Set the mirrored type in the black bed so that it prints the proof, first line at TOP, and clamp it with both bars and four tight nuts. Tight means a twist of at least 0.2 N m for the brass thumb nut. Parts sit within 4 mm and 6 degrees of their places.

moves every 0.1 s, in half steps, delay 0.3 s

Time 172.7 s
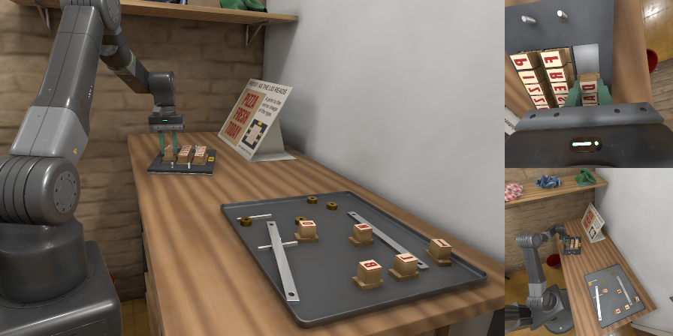C517 R435578538503600500400503495029e414473460

hold
R500502498500500500511
hold
hold
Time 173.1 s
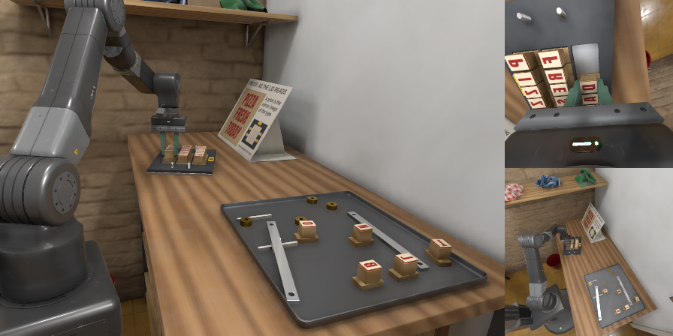C517 R435579538500600499400500495029e414473461

hold
R500494498
R500470498
R504448493
R523444468
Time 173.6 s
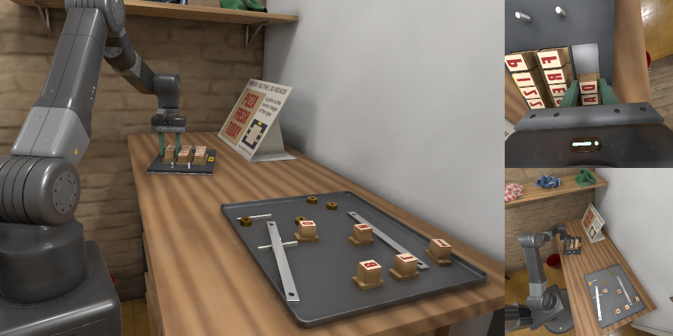C517 R435579538500600499400500495040e414473461

R545452440500500500503
R563472419500498500500
R569488411
R571498409500498500500
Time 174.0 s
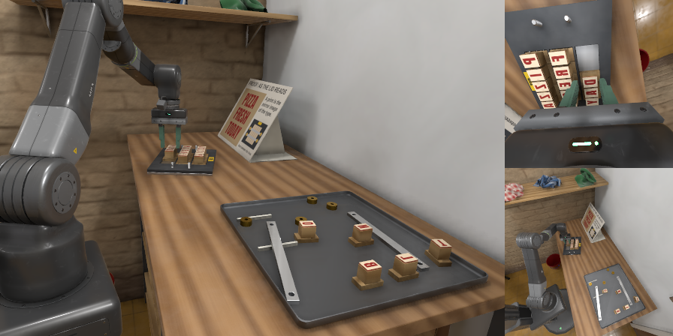C517 R438570534500600500400500495040e416467453

R570498407500496500500
R570498407
R571498409500498498500
R571498409500498498500
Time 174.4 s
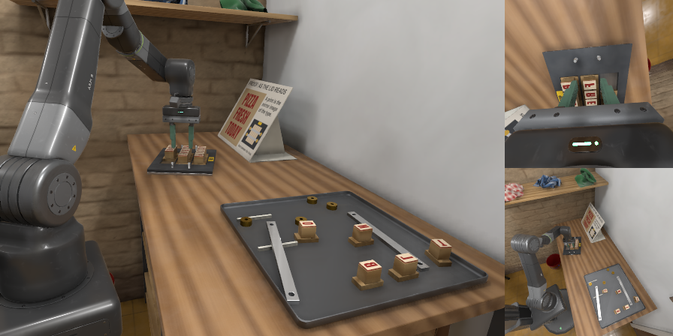C517 R453568515500600500400500493043e422460441

R571498409500496500500
R571498409
R570498407498498499500
R570498407498496499500
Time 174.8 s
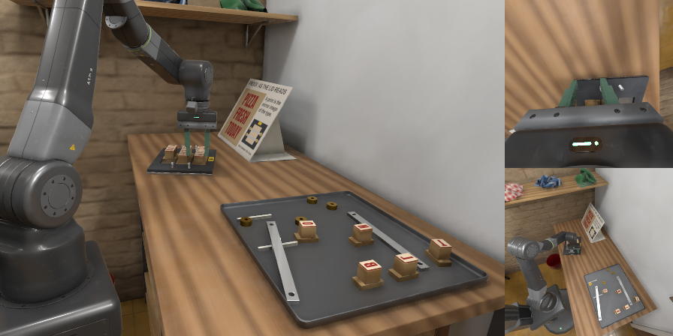C517 R468567496500600500400500491043e427456431

R571500409
R571498409500498500500
R571498409500496498500
R571498409
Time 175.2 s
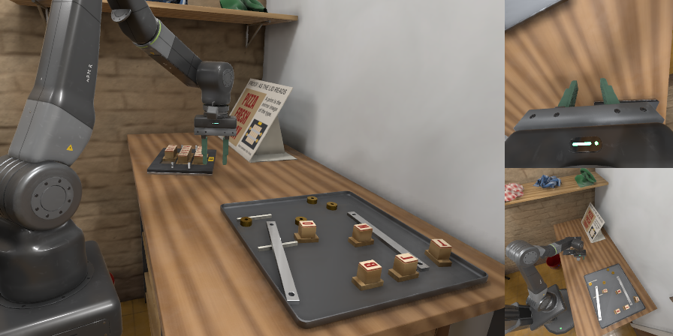C517 R483567477499600500401499489043e432454422

R571500409500498498500
R571500409500498500500
R571498409498496500500
R571498411
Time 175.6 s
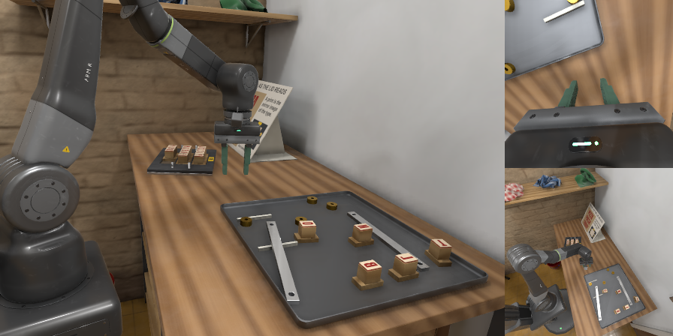C517 R499567458500600500401500487043e438453416

R571498411500498498500
R571500411500498498500
R571498409500496498500
R569498411
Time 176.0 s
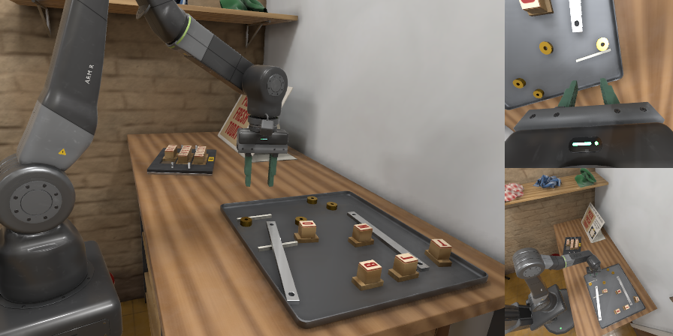C517 R516567436499600500401499484043e445454411

R565498419
R551500436
R534500455
R515498478
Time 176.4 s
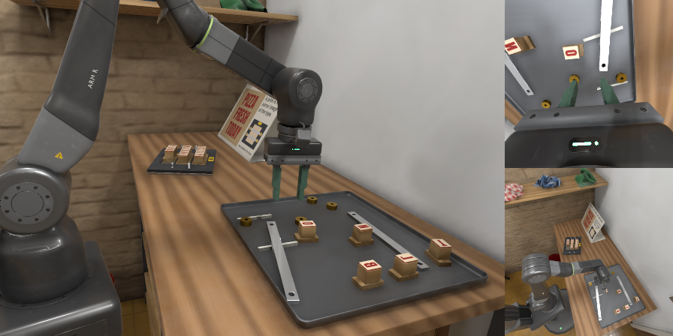C517 R529567419500600501402500483043e455457406

R502498493
hold
hold
R498498500
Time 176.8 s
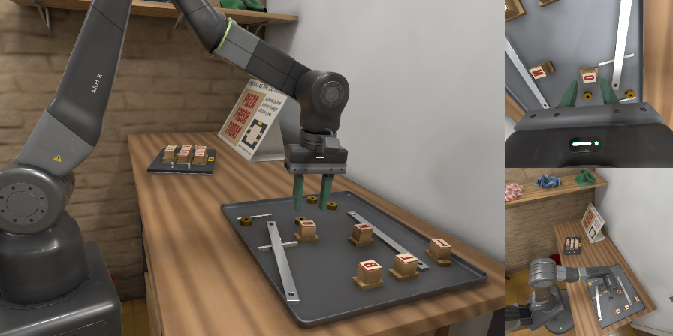C517 R536567411500600500402500483043e458458404

hold
R496498501
R497498503
R497498503
hold
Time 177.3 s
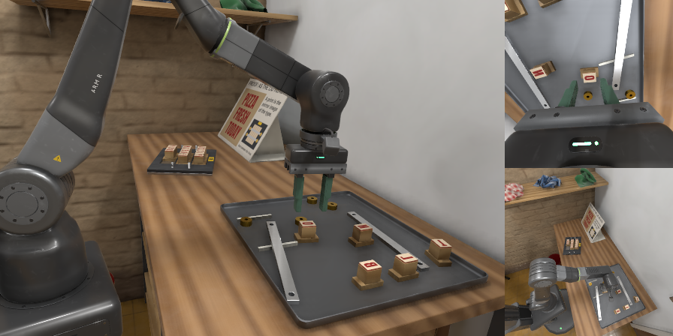C517 R536567412500600500402500483043e458458404

hold
R498516499
R496534499
R498542499
R498540499
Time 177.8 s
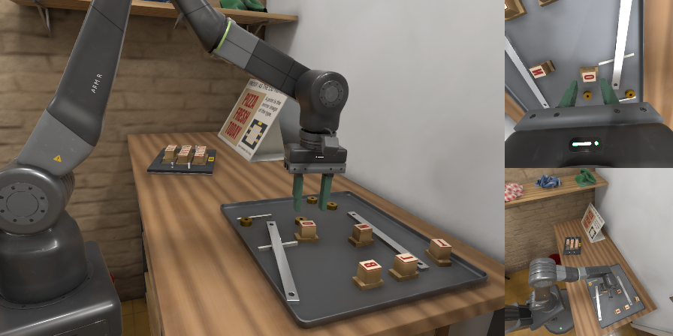C517 R535568412500600500402500483043e458459404

R498536499
R498526500
R498514500
hold
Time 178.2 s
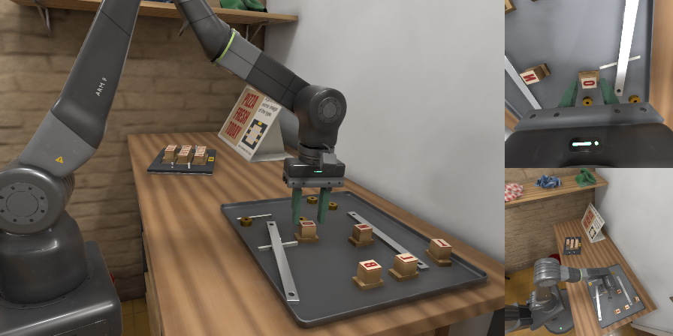C517 R535577412500600500402500483043e463461406

hold
R496498501500498500460
R498498500500498500460
R498498500500500500460
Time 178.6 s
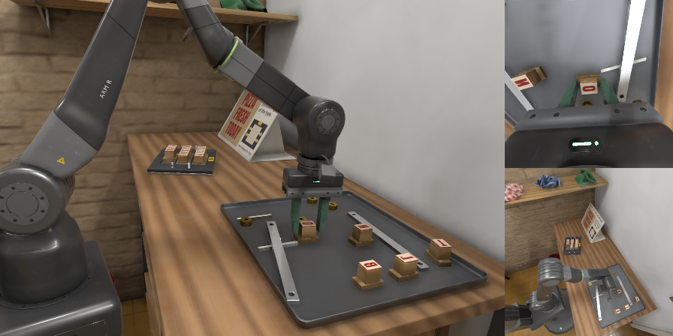C517 R535579412500600500402500483043e464462406

R498498499
R498498499500500500470
hold
hold
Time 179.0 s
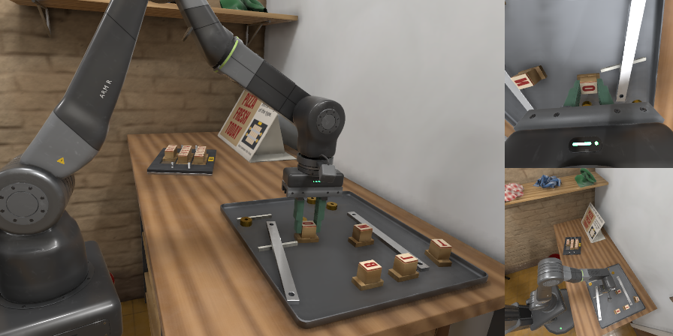C517 R535579412500600500402500482029e464462406

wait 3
R498474500
R495448503
R481432517
R468434537
R448456560500502498500
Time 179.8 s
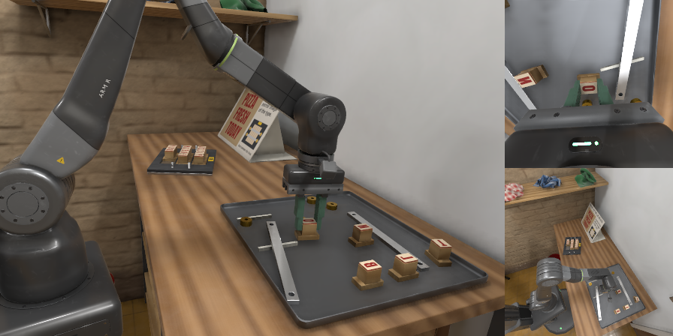C517 R535574412500600500402500482029e461460405

R434482575
R427496583500502500500
R427498583500502500500
R427498583501502498500
